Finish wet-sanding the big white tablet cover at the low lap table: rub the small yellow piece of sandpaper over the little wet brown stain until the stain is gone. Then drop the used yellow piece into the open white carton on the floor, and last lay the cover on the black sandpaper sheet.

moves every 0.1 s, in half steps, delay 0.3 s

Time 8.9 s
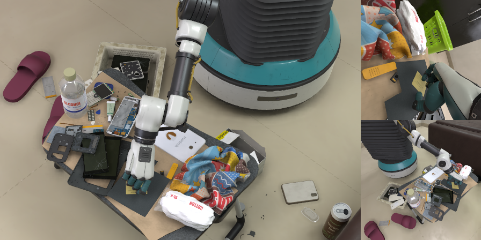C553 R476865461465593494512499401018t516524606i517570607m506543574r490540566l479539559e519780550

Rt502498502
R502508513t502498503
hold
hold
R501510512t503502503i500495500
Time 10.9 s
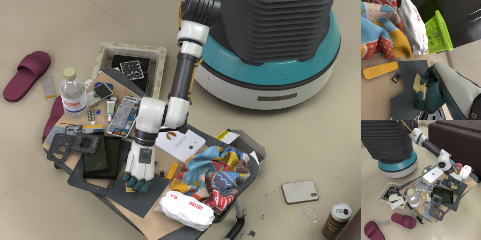C553 R476866461464593494512499401007t515528604i518557607m506543574r490540566l478539559e520778548

R503504511t503505501m500500497r500500497
Rt503505501i501495500m500500497l500500498
Rt503506499i501494498m500500497r500500497l500500498
Rt503507498i501493497m500500497l500500498
R502506510t503508498i502492497m500500497r500501497l500501498
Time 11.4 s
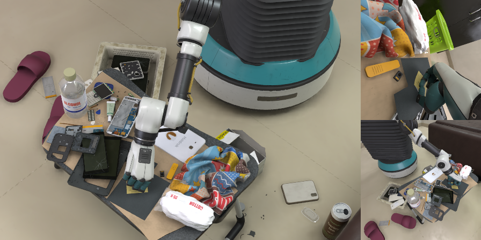C553 R476866462465593494512499401000t516537603i520548604m506543569r490540561l479540555e520779548

R502504510m500500497l500501498
R502494513m500501498r500501498
R501482516m500501498r500501498l500501499
R502470522t503508497m500501499l500501499
R509460527t502506498i501494496m500501499r500501499
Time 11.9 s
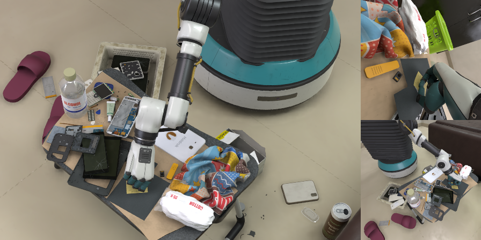C553 R476866462465593494512499401000t516537605i520547606m507544564r490541557l478541552e519780550

R513462536t503507498r499502499
R513468540t503508497i502493495
R510480528i501493495
Ri501496497
hold
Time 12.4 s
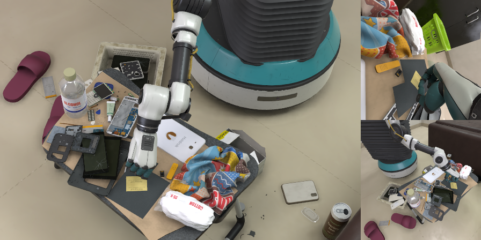C553 R478858469464593494512499401000t516538605i520547607m507545563r490543556l478542551e513789569

R501498503t503506498i501498498m500501499r500500499l500500499
Rt502502500i500501500m500500499
Rt502500500i500502500m500500501r500500501l500500501
R499498493t501496500i499506500m500499504r500499503l501499503
R501500485500498500500t500490501i498515501m500499506r500499504l502497504
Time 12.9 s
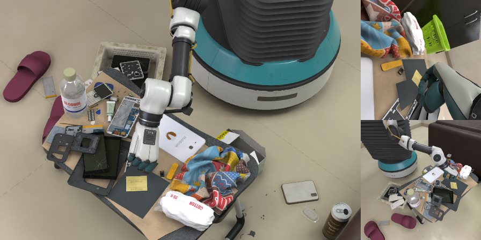C553 R479857471465593495512499401000t516538606i520549607m507546562r490543555l478542550e513789571

R501502480t500486501i497519501m500498508r500498505l501499505
R500502482t500488501i498516500m500500506l500499503
R500500482500498500500t500494501i499508500m500500506l500499502
R500500482t500498500r500500502l500500502
R500502482
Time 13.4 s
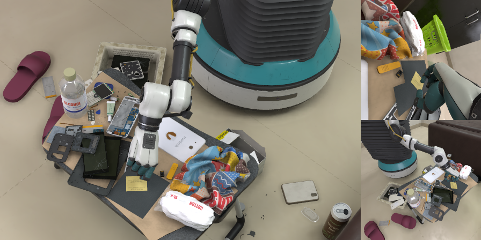C553 R478858467465593494513499401016t517525607i517568608m507543571r490541561l478540556e515787565

R500502482499498502500t500500499r500500502l501500502
R500502482r500500502
R499502484500498500500r500500502l500500501
R500508487r500500502l500500501
R502514492
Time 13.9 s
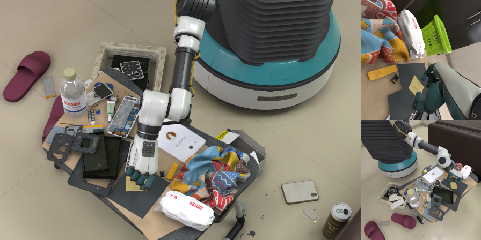C553 R478860461465593494515499401019t517523606i517571608m507544574r490541564l479539558e517784557

R502518496r500499501
R501518503
R502510510e511460456
R503506515e505486487
R502506517e500502500
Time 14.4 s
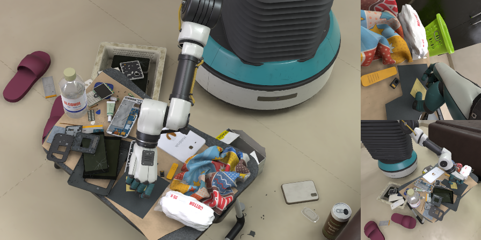C553 R478865458465593494515499401019t517524606i517571608m507544574r490540566l478539559e521774543

Rt501499501e501504503
Ri500499500
Rt502498502
Rt502503502i501495500
R502508517t502503501e500500500
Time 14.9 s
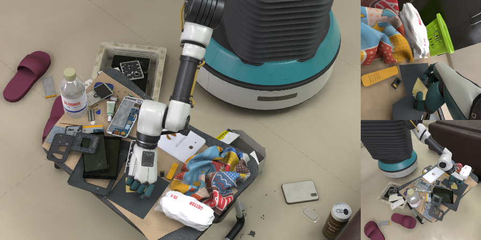C553 R478866458465593493515498401018t516525605i517571608m507544574r490540566l478539559e522772541

Rt502503501i501495500e500496496
R502510517i500495500
hold
Rt502503501i500500501
Rt501501500i500498499
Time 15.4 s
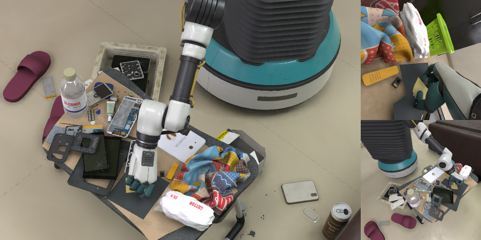C553 R478866459465593493515499401014t516527606i517567607m507544574r490540566l478539559e522771539

Rt502505499i501493498m500500498r500501498l501500498
Rt503508497i502489496m500500497r500500497
Rt503509497i502489496m500500497l501500497
Rt503509498i501491497m500500497r500500497
Rt503508499i501495499m500500497r500500497l501500498
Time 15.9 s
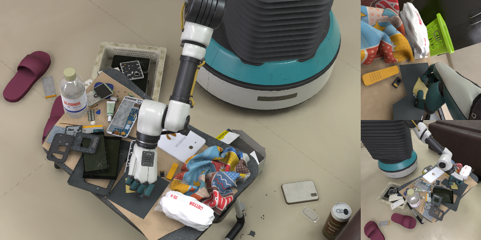C553 R478866459465593493515499401009t515529605i518563606m507544572r490540564l479539558e522771539

R503504511t503507499i500496500m500500497r500500497l500500498
Rt503507499i500496500m500500497r500500497l500500498
Rt503507499i501495500m500500497l500500498
Rt502506499i501495500m500500497r500501497l500501498
Rt502506498i501494499m500500497l500501498
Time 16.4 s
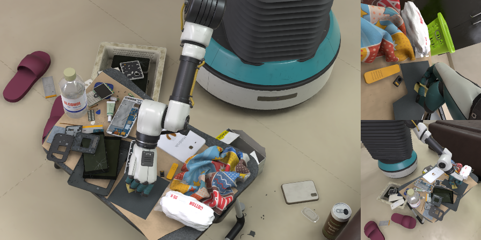C553 R478866459465593494515499401000t516537603i519555603m507544568r490540560l479539554e522771539

Rt502506499
Rt501506498i500494498m500501498r500501499l500501499
Ri500494499
R502498514t502505498i501495499r500501499l500501499e494536537
R502490514t502505499r500501499e486558565
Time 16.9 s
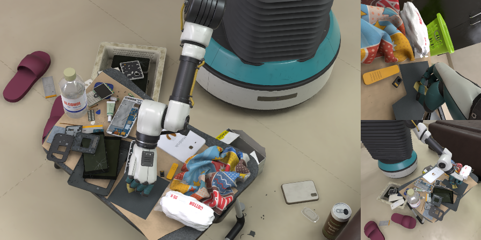C553 R478866459465593493515498401000t517540603i519553604m507544563r490541557l478541552e522771540

R501484516t501504499i500496499e487548561
R503472520t501505499i500495499r499502499e484538557
R508462524t501504499i500496499e482536565
R511464535
R515468541t501506498i501495498
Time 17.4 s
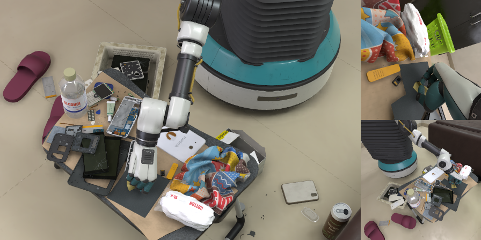C553 R478864461465593494515499401000t517539605i519553606m507545563r490542556l478542551e519782553

R512476533t501507497i501494497
R505488516t502507497
Ri501494497
Rt502504498i501496498
Rt501502499i500498499r500500501
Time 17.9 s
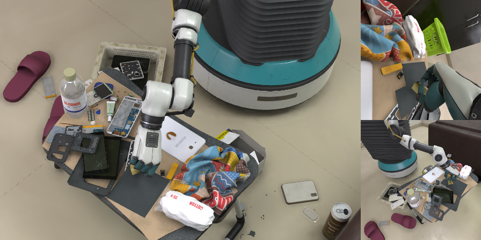C553 R481857469465593494515499401000t517540606i519553607m507545563r490543556l478542551e514789569

Rm500500501r500499501l501500501
Rm500500502
R503492504r500499501
Rl500499501
Rr500500501
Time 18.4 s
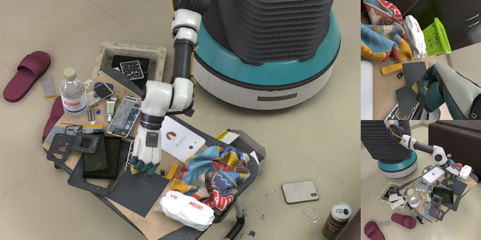C553 R481857468465593494515499401000t517539606i519553607m507545564r490543557l478542551e514789569

hold
hold
R526498532500508500500
R552502565501516498500
R564504581500520496500t501503499i500497499
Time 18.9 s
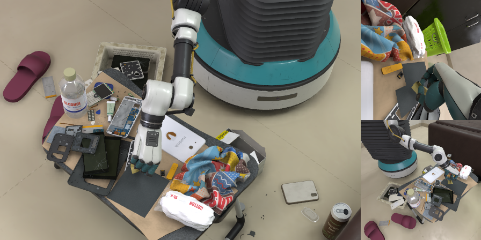C553 R481857469465593494515499401000t517539606i519553607m507545564r490542558l478541552e514789569

R560502576500520496500t501504498r500500499l501501500
R552510570501518498500t501505498i501496498m500500499l501501499
R543518561501514498500t501506497i501495497r500501498l500501499
R525522542501508498500i501494497
R510524532i501495497m500500499
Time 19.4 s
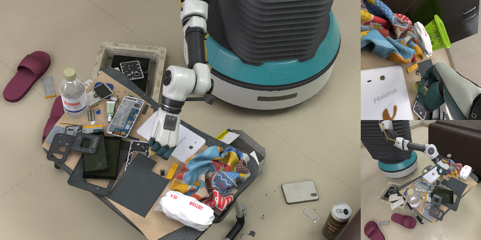C553 R496859487467594500499499400000t517539606i519553607m507545564r490542557l478541552e519796589

R501514532t501503499i500497499
R502504539m499500500
R501496541m500500501r500499501l501500501
R501496541m500500502
R501496541l501499501
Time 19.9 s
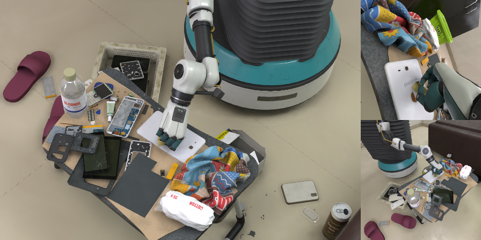C553 R499864498468595501495500400000t517539606i519553607m507545563r490543556l478542551e521797598

R502496539r500500501
R501496528
hold
R499498488
R500498470
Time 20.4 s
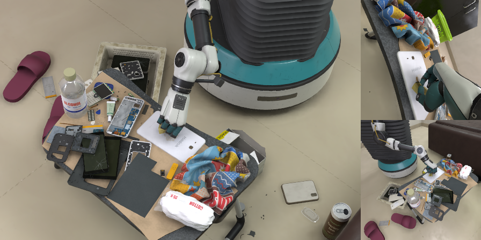C553 R500864508468595501496500400000t517539606i519553607m507545565r490542558l479541552e519796608

R500496462
R501496460
R500496462
R499496463
R501496480
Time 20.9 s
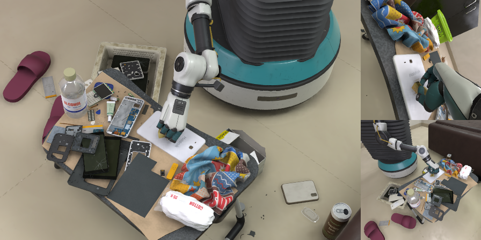C553 R499864500468595501496500400000t517539606i519553607m507545565r490542558l479541552e521797601

R503494499
R505496521
R507496535
R507496542
R506496541
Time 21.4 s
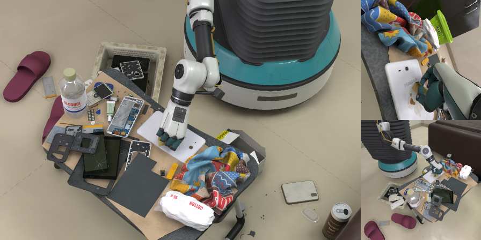C553 R499864497468595501496500400000t517539606i519553607m507545565r490542558l479541552e522797598

R507498539
R506498537
R503496515
R502496492
R502496474
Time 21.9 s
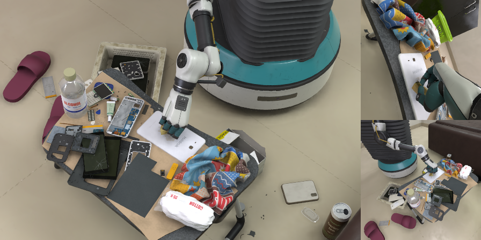C553 R501864508468595501496500400000t517539606i519553607m507545565r490542558l479541552e521796608

R501496464
R500496462
R499496463
R499496477
hold
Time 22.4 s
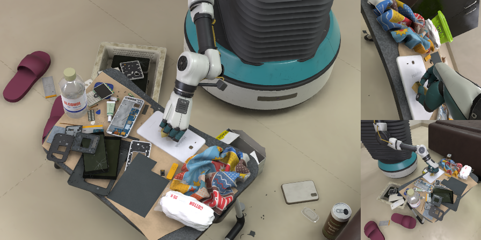C553 R501864501468595501496500400000t517539606i519553607m507545565r490542558l479541552e522797602

hold
hold
R501496485
R499496472
R497496489
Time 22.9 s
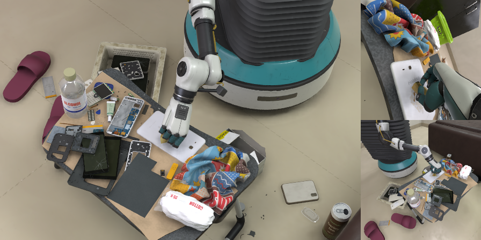C553 R501864498468595501496500400000t517539606i519553607m507545565r490542558l479541552e523797599

R493496519
R491496534
R491496538
R492496541
R492496541
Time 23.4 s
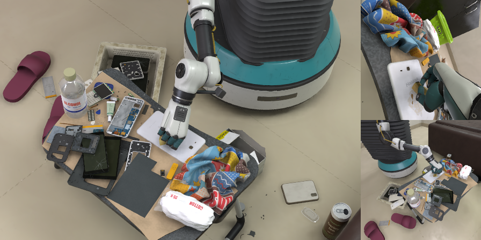C553 R500864498468595501496500400000t517539606i519553607m507545565r490542558l479541552e522797599

R491496538
R491496534
R495496509
R497496480
R499496463
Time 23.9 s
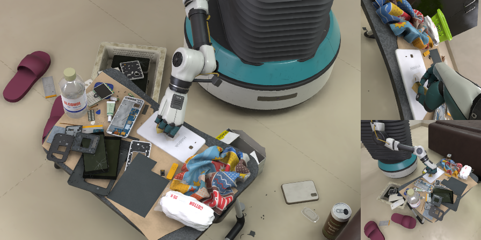C553 R497864509468595501496500400000t517539606i519553607m507545565r490542558l479541552e517795609

R500498462
R501496460
R500496462
R500496466
R500496473
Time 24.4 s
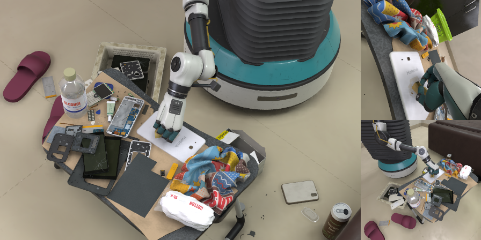C553 R497864500468595501496500400000t517539606i519553607m507545565r490542558l479541552e519796600

R504494497
R507496526
R508496540
R507496542
R507496542
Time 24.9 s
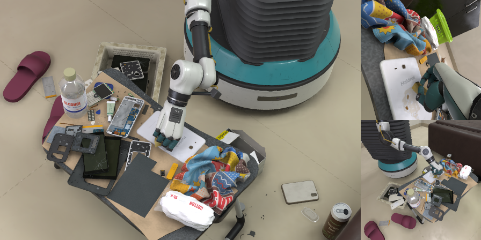C553 R497864497468595501496500400000t517539606i519553607m507545565r490542558l479541552e520797598

R507498539
R507498531
R506496519
R502496496
R500496473
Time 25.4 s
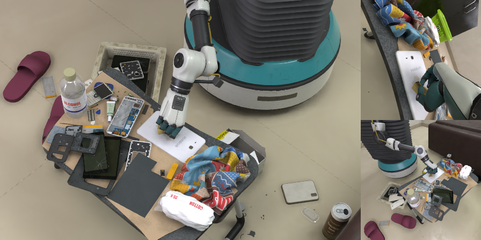C553 R499864507468595501496500400000t517539606i519553607m507545565r490542558l479541552e519796608

R501496460
R501496460
R498496461
R498494461
R499488459
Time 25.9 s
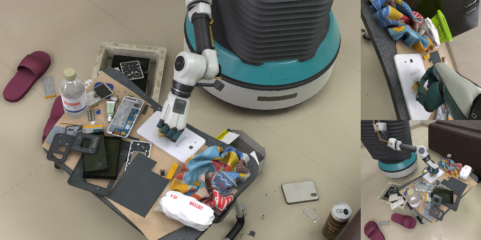C553 R499864501468595501496500400000t517539606i519553607m507545565r490542558l479541552e521797601

R499480459
R499466459
R500456462
R500468478
hold
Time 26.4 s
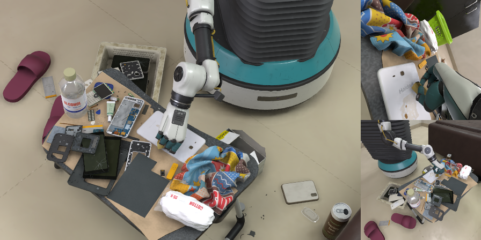C553 R499861490468595501496500400000t517539606i519553607m507545565r490542558l479541552e522797591

hold
hold
R499508533
R496520563
R497528557t501504498i501497498
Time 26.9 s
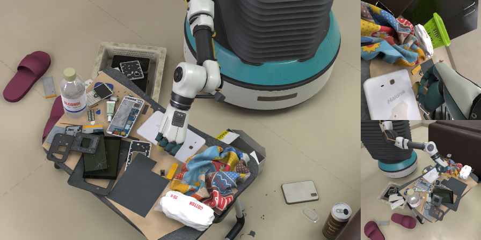C553 R499857487468595501496500400000t517539606i519553607m507545565r490542558l479541552e522797589

R500528534t501503498
R503518529
R501504532i500497499
R502496535
R500496534
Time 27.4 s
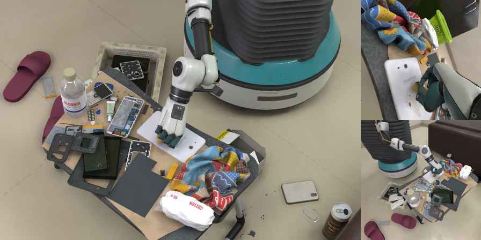C553 R498864499468595501496500400000t517539606i520553607m507545565r490542558l479541552e520797599

R500496534
R501496532
R502496530
R502498522
R501496498
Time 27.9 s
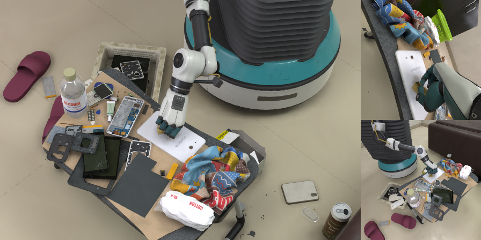C553 R499864508468595501496500400000t517539606i519552607m507545565r490542558l479541552e519796608

R500496478
R499496468
R499498468
R500496466
R500496469
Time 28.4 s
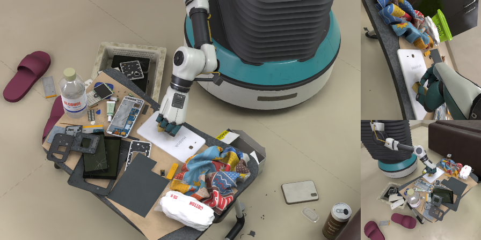C553 R499864506468595501496500400000t517539606i519552607m507545565r490542558l479541552e519796606

R499496477
R497496489
R495494506
R494496524
R492496532
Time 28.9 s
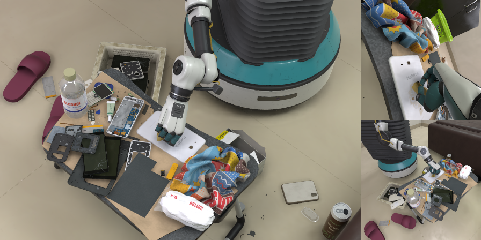C553 R498864499468595501496500400000t517539606i519552607m507545565r490542558l479541552e520797599

R491496534
R493496535
R492496532
R492496523
R494498515
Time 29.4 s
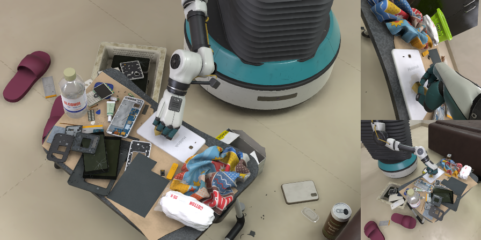C553 R496864507468595501496500400000t517539606i519552607m507545565r490542558l479541552e517795607

R498496508
hold
hold
hold
R500496487
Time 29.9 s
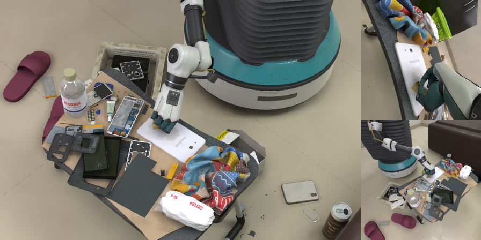C553 R495864510468595501496500400000t517539606i519552607m507545565r490542558l479541552e515794610

R499496472
R500496466
R500498469
R500496466
R500496469
